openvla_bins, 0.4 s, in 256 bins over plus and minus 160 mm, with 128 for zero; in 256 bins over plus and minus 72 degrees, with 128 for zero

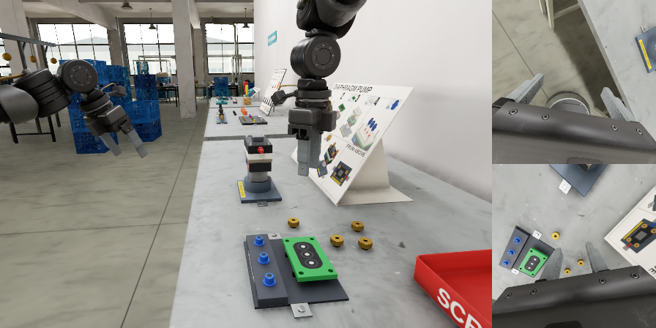R 128 4 594, 2 95 30, 56 -26 79, 44. L -306 -33 758, 34 78 52, 80 5 -59, 110. Base. Camera 298, -2 -96 -29

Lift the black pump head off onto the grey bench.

87 74 175 129 172 141 103 128 128 128 128 128 128 255 128 128 128
